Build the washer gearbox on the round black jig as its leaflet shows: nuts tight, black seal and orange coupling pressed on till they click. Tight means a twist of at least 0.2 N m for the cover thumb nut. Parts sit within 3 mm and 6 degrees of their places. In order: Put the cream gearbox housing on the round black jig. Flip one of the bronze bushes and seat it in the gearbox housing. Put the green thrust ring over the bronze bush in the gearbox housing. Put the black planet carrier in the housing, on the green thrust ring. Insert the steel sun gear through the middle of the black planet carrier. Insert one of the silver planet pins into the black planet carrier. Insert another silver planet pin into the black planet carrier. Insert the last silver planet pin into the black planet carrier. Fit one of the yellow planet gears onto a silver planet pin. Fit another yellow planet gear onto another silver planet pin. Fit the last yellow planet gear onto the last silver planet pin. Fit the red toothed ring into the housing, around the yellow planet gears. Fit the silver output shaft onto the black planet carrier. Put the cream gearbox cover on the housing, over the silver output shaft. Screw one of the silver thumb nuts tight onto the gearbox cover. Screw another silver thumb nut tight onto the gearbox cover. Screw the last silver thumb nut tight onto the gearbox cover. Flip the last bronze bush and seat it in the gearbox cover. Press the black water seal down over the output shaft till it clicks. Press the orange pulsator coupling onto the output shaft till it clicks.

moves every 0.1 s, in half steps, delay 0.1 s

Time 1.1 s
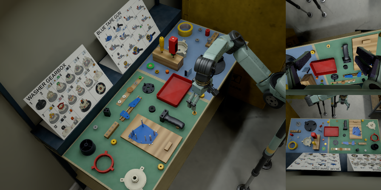C553 R541780446500600500428500431120e588755515

hold
R500498514500506500500
R496498536500518500500
R492494568500532500500
R490492594500542500500
R489490612500552500500
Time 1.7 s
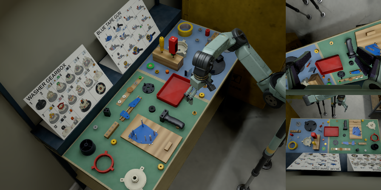C553 R540779456500600500417500444120e592755519

R490490618500556500500
R489490624500558500500
R489492624502556500500
R489492624502558498500
R487490622502558498500
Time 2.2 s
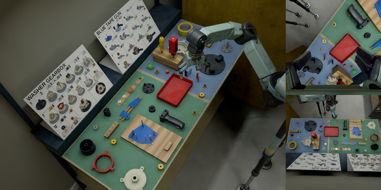C553 R537777488500600500400500493120e606755529

R487490624502558500500
R489490622502556500500
R489490624502556500500
R487490620502556500500
R487492620502556500500
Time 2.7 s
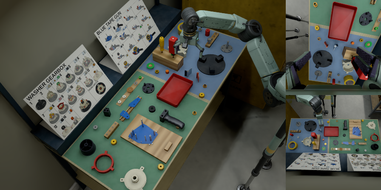C553 R534774522501600499411501546120e613754532

R487496620502556500500
R487502620502556500500
R485510621502556500500e466502484
R487530611504552501500e467512490
R489556600504548501500
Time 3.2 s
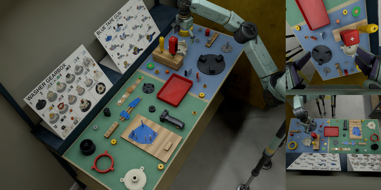C553 R531775555501600499447502585120e608754530

R488578593502544500500
R486586591502542500500
R487590585504538501500
R489598577504534501500
R491598561502528500500
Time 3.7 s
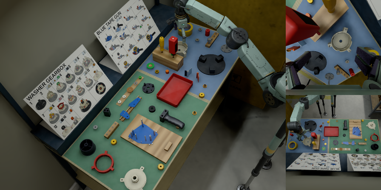C553 R529796579501600499483501599120e599765532

R491592543502520500500
R494574523502512500500
R496552510
R498528502
R498510500
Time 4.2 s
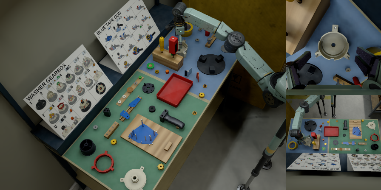C553 R528815587501600499497501600120e598776536

hold
hold
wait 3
R500510500
R498522500
R500536502
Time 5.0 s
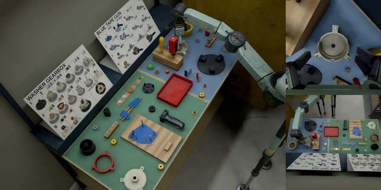C553 R527816587500600500497500600120e599777537

R500544502
R500546500
R500542498
R500530500
R502518502
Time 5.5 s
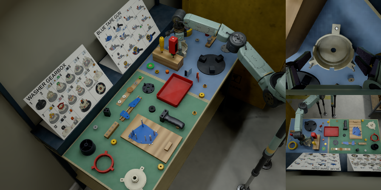C553 R527827587501600500496500600120e603781541

R500510500
hold
hold
hold
R500498500500498500479
hold
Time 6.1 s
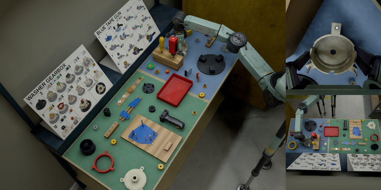C553 R527830587500600500497500600120e604782541

R500500500
hold
hold
hold
hold
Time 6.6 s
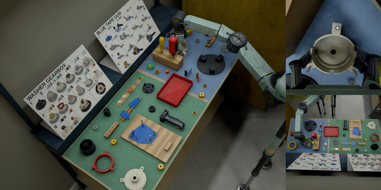C553 R527830587500600500496500600109e604782541

hold
R502490498500502500500
R509472493500504500500
R523444482500508500500
R540418470500514500500
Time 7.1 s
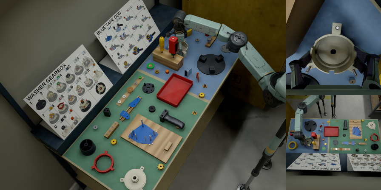C553 R528828586500600500497500600108e605781542

R558424455500520500500
R577450440498526500500
R593478431498530500500
R598492428496530499500e625466505
R598498424496532499500e617484502
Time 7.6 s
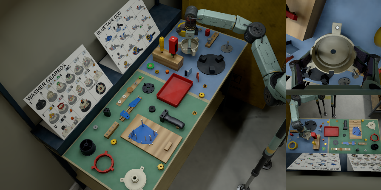C553 R545813574500600502517499598108e630769546

R599498422496534499500e614500499
R593498429496530499500
R584500437496528499500
R561506454498520498500e562516496
R533516473498512498500e531534509
